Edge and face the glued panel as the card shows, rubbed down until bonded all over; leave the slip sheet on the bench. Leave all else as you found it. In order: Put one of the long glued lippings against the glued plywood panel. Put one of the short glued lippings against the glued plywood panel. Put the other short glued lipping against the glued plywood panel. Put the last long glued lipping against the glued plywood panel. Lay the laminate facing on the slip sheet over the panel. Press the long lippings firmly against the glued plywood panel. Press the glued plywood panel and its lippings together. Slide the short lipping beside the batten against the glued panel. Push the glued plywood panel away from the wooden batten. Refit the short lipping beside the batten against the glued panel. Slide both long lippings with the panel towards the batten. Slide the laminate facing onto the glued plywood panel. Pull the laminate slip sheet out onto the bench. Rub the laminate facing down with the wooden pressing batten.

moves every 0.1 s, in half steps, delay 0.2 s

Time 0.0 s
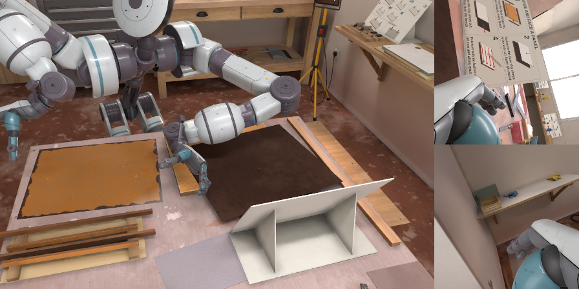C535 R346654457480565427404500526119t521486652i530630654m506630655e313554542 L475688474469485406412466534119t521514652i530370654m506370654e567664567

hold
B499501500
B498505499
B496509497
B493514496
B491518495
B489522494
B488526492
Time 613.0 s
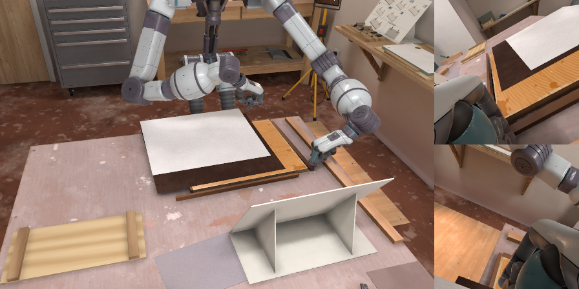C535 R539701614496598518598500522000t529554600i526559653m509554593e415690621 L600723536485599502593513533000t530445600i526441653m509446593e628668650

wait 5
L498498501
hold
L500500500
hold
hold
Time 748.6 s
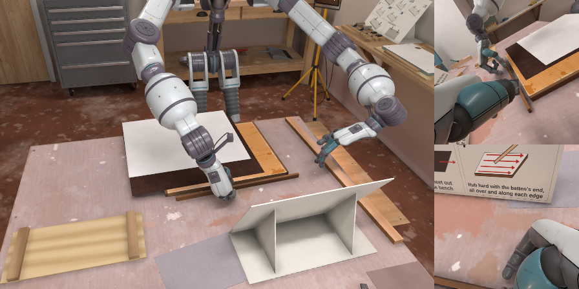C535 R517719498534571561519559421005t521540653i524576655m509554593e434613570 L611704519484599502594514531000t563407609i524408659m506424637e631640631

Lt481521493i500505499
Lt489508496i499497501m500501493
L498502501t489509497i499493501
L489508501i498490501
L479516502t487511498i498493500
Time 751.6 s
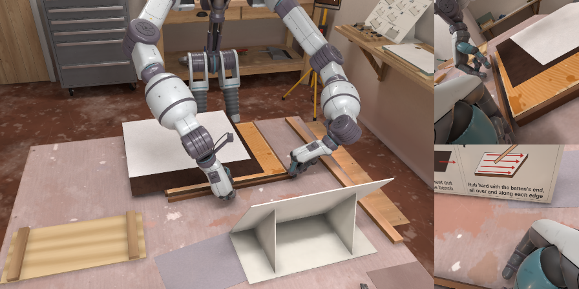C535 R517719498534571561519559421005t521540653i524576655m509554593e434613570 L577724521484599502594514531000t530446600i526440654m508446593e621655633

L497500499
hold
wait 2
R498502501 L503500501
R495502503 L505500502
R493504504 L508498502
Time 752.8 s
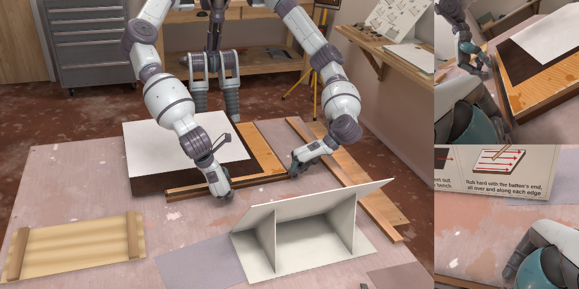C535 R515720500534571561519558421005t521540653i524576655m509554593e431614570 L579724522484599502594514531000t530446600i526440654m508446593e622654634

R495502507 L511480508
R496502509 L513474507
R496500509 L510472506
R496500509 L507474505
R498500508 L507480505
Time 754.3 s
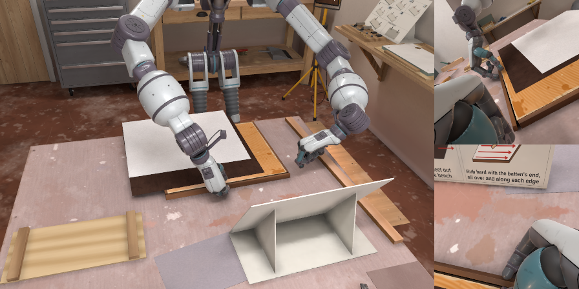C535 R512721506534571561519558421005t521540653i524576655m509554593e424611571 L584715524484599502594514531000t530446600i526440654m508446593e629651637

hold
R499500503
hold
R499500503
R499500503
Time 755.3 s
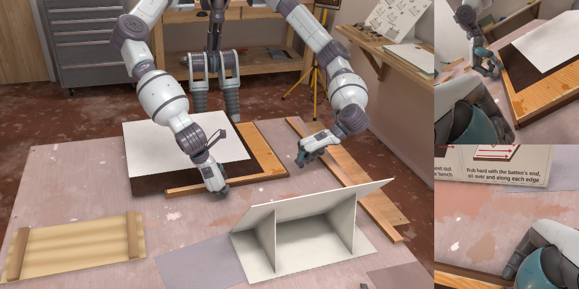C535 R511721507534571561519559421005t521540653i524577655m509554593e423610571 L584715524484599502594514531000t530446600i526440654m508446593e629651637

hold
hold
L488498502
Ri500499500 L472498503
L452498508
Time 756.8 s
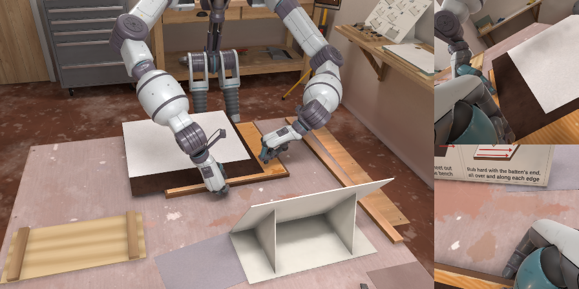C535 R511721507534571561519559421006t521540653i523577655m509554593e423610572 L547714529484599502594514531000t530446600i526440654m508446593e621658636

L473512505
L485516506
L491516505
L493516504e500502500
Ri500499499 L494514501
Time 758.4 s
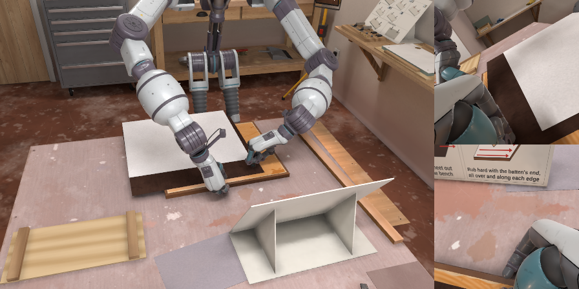C535 R511721507534572561519558421006t521540653i523578655m509554593e423610572 L539720531483599502594515531000t530446600i526441653m508446593e618661636

L501524502
Ri500497499 L501522502
hold
L503520501
Ri500497499 Li500498501
hold
L501520502
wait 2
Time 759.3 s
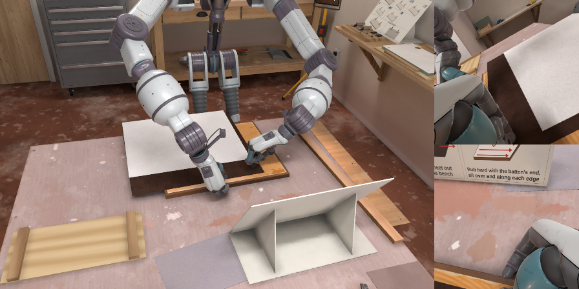C535 R511721507534572561519558421006t521540653i523577655m509554593e423610571 L539720531483599502594516531000t530446600i526441653m508446593e618661636

R500500500i500496500 Li499499500
R500500504
R499500507 Li499500500
R498502508i501495499 Li499497501
R498504508i501494498 Li499498501
R498504508i501493498
R498506510i501492498
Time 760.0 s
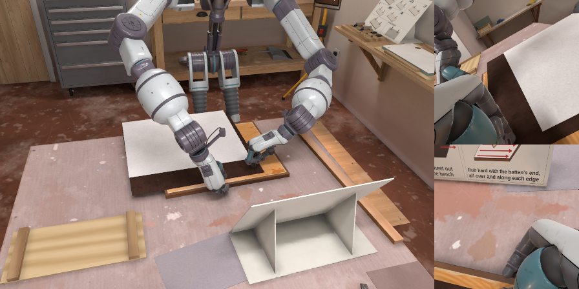C535 R511720508534572561519558421007t521539653i523580656m509554593e422609572 L539720531483599502594516531000t530446600i526441653m508446593e618661636

R498506510i501491498
Ri501490497
R498506510i501489497
Ri501488497
Ri501487497
Ri501486497
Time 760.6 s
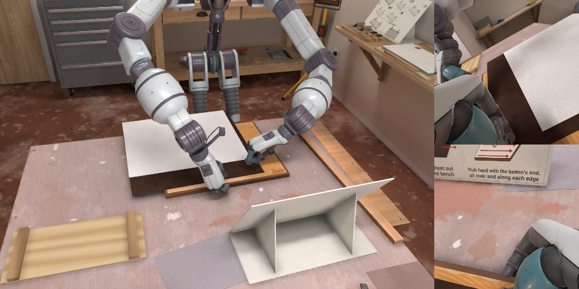C535 R511720508534572560519558420007t521539653i523580656m509554593e421609572 L538720531483599502594516531000t530446600i526441653m508446593e618661636

Ri502485497
R498506508i502485496
Ri502484496
Ri502484496
Ri502484496
Ri502483495 Li499497501
hold
Ri503482495
hold
Ri503482495
Ri502481494 Li499496501
R499504507i502481494
R500504504
R502504499i503481494
R502500495i503481494
R502494492 L502518499i499495501
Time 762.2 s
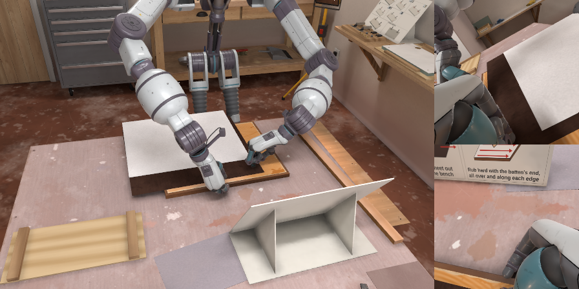C535 R511721507534572561519558421005t521539653i524575655m509554593e422610572 L539720531483599502594515530000t530446600i526441653m508446593e618661636

R502486492 L502514499
R502472495i501492497 L500510500
R500458496498498501500i498509503 L500502500i499494502
R497458504491494500500i497515505e478460501 L500494500
R493468513485490501500i497514504e469456505 L500484500i499496501
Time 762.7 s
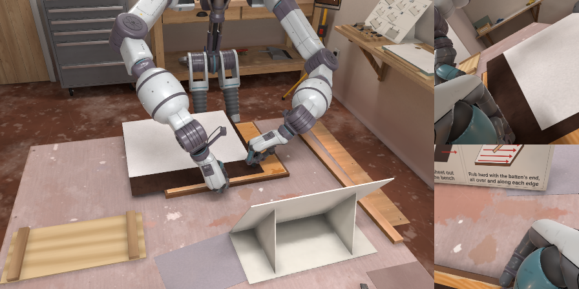C535 R512714506533572561519558421000t521540653i526562651m509554593e422607571 L539720531484599502594515531000t530446600i526440654m508446593e618661636

R487480523473484501500i499508502e457458509 L502470504i500502499
R482494530464478501500 L506466511i501504499
R480500535462476500500 L519472526
R480502535460476501500e450472520 L532484544i500502499
R482502534460476501500e447482524 L545496560502500499500
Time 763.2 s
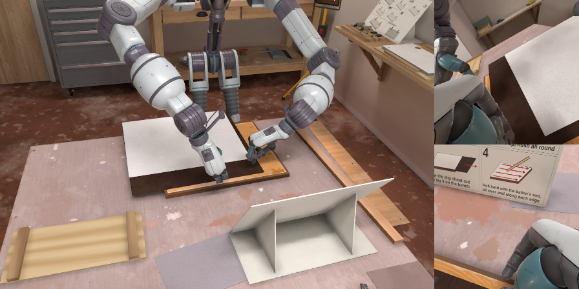C535 R508710511524587544533535412005t521540653i524576655m509554593e410595574 L541712533484599502594514531000t530445600i526439654m508446593e622659638

R484502534462476500500e450490522 L553502569i500501500
R482506534464476501500e444512527 L553510574i500502500
R482504534466476500500e432544538 L552508572
R480504531466478500500e424568552 L553504569i500501500
R477508533464478501500e428572556 L557508576
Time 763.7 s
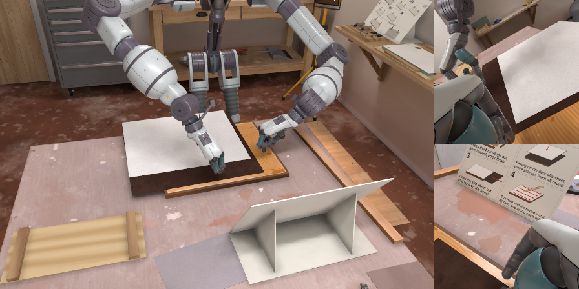C535 R503710518518597517551506414005t521540653i524576655m509554593e394596582 L553712550485599502594514531000t530446600i526440654m508446593e638659655

R480506526466480500500 L556512575502500499500
R485504519475486500500 L546514566
R492506511487492500500 L530520548
L513524525
L499530512
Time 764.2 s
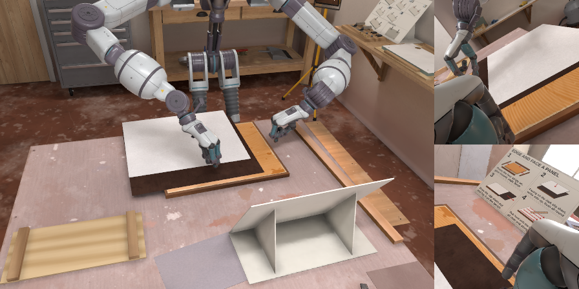C535 R499711525516598492565483426005t521540653i524576655m509554593e381609593 L567715569486599501594513531000t530446600i526441653m508446593e649656673

R499504498500500500500 L494530506
L491528505
L491526505
L493522504
L496516502
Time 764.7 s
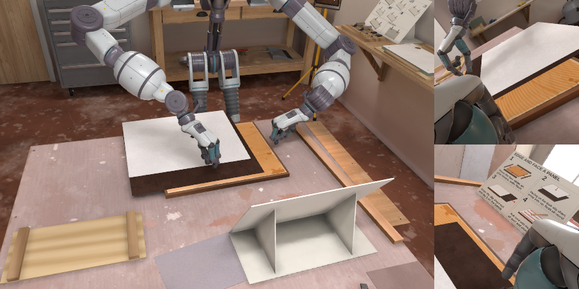C535 R498711525516598492565483426005t521540653i524576655m509554593e380609593 L566722571485599502594513531000t530446600i526441653m508446593e648659675

L498510501
Le503496496
hold
hold
hold
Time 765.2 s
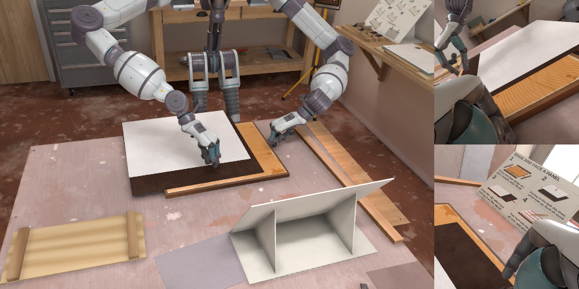C535 R498711525516598492565483426005t521540653i524576655m509554593e380609593 L565724572485599502594513531000t530446600i526441653m508446593e647659675

R500500500t504501500i499505501m500500501
Rt530513498i499523502m499501516
Rt555535484i502563492m497528551
Rt558555464i507583474m494590557
Rt532566449i512570467m497627518
Rt495560451i511540473m501600487
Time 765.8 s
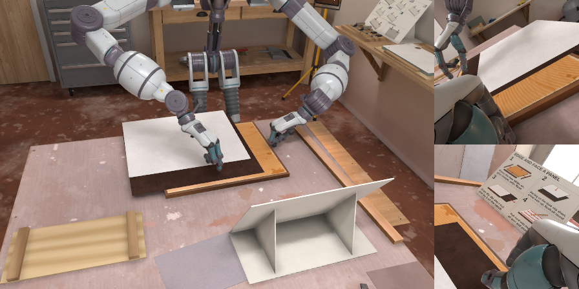C535 R498711525516598492565483426019t575570640i525636649m506583646e380609593 L565724572485599502594513531000t530446600i526441653m508446593e648659675

Rt486536470i508515486
Rt492511490i502498502m502513489
Rt501491507i495476521m500483511
Rt496474517i489441532m499426521
Rt481459517i491408524m501382489
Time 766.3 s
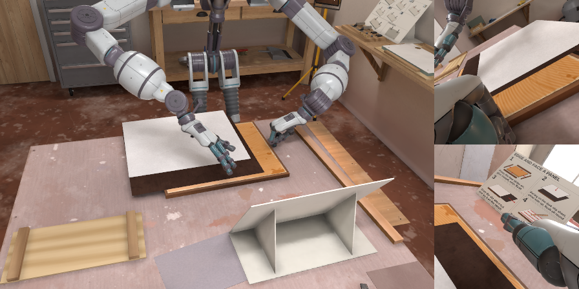C535 R498711525516598492565483426024t577621597i533658639m506672641e380609593 L565724572485599502594513531000t530446600i526441653m508446593e648659675

Rt464449505i496414509m503397447
Rt461452492m501447441
Rt474471492i500483497m500488472
Rt485484496i500497499m501498492
Rt495498496i500498499m501500497
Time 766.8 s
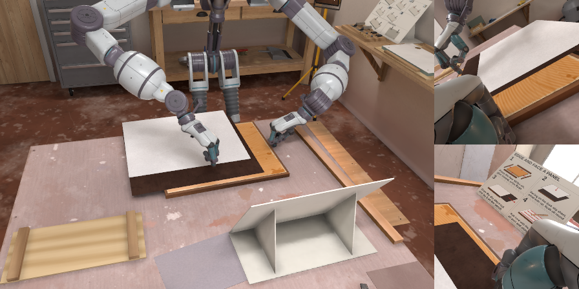C535 R498711525516598492565483426000t537559605i525565655m508555596e380609593 L565724572485599502594513531000t530446600i526441653m508446593e648659675

R500504500t498498498i500498499m501500496
R500512500t498499497i501494499
R500520500i501495499
R500524500i501495499 Li500499500
R500526500i500499500
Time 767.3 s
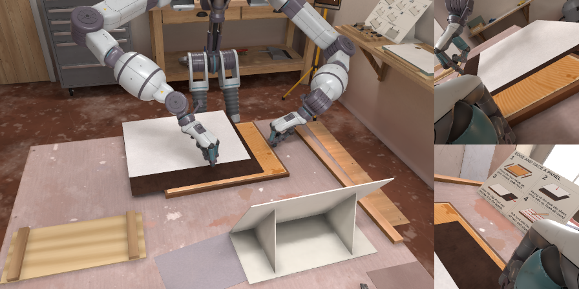C535 R499714525516598492565483426000t530555600i526560654m509555593e381611593 L565724572485599502594513531000t530446600i526441653m508446593e648659675

R500524500
R500520500 Li499497501
R500514500 Li499496501
R499510498
R499510498 Li500497500
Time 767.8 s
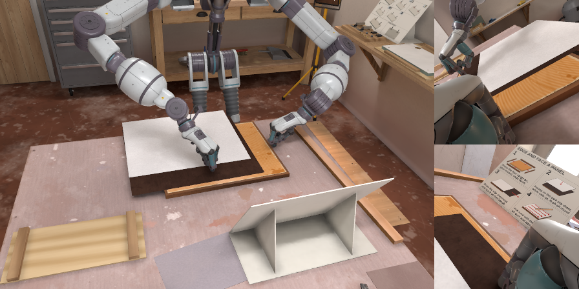C535 R499719525516598492565483426000t529555600i526560654m509555593e382615593 L565724572485599502594513531000t530445600i526440653m508446593e648659675

R500510500 Li500502499
R499510503 Li500498501
R499512503 Li501506498
R500514500i499500500 Li501507498
R500516500 Li501508497
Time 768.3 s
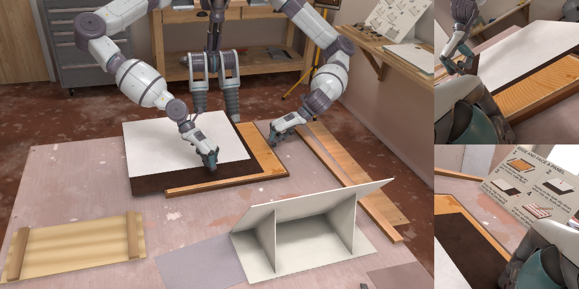C535 R499720525517598491565482426000t529555600i526560654m509555593e382616594 L565724572485599502594513531000t530445600i526441653m508446593e647659675

Li501503499
Li501505498
hold
hold
L496500497
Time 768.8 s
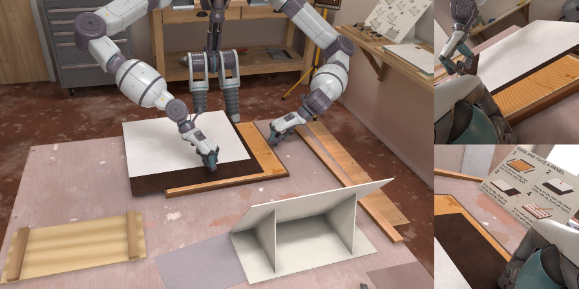C535 R499720524517598491565482426000t529555600i526559653m509555593e382616594 L565725572485599502594513531000t530446600i527448650m508446593e647659675

L490500494
L485502492i499498501
L482502492i499494503
L483502493i499493503
Ri500501500 L483502493i499494502
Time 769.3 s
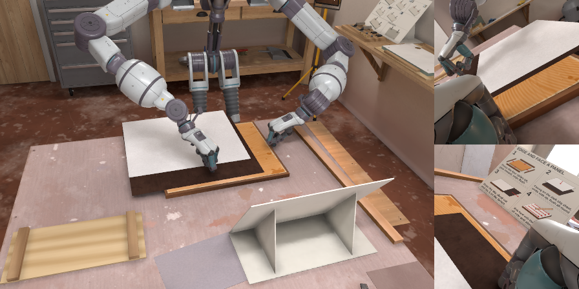C535 R499720524517598491565482426000t529555600i526559654m509555593e382616594 L562724571486599502594513531000t530446600i527445652m508446593e646660673

L483504493i499494502
L484504495
Ri499503501 L489502497i498488504
L492502498i497486505
Li497485505
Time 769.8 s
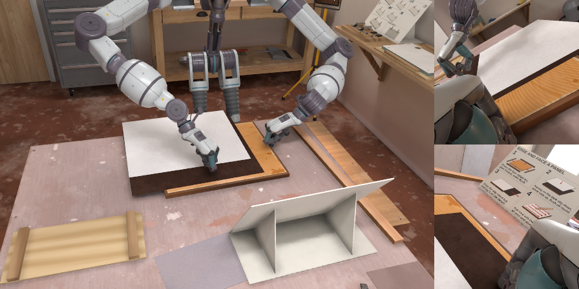C535 R499720524517598491565482426000t529554600i526559653m509555593e382616594 L560724570486599502594513531000t530446600i528449650m508446593e645661672

L489504497i497484506
Li497483506
Li496481506
Li496480506
hold
L488504495
Li496479508
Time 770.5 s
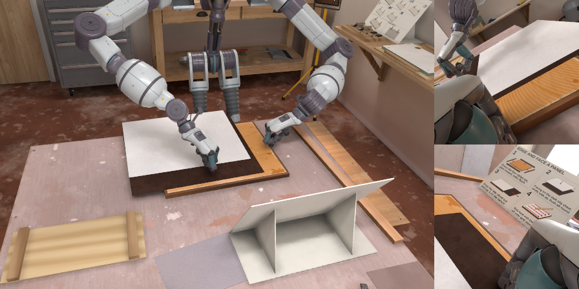C535 R499720525517598491565482426000t529555600i526559654m509555593e382616594 L560724570486599502594513531000t530445600i528450648m508446593e645661672

Li496480508
L489504497i496481508
Li497484506
Li497486505
Li497487505
L499502498i497486506
Ri499503501 L497502499i497487506
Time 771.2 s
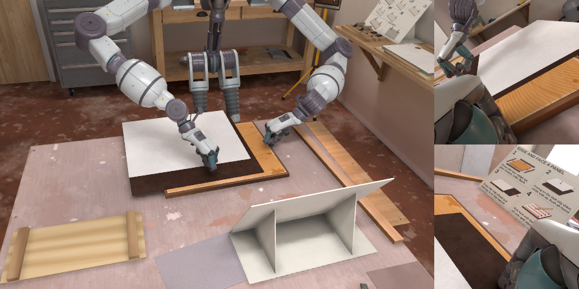C535 R499720524517598491565482426000t529555600i526559654m509555593e382616594 L560724570486599502594513531000t530445600i528451648m508446593e645661672

L496502497i498489504
L501502497i498491503
L507500501
L513500502i498491503
L515500499i498492503
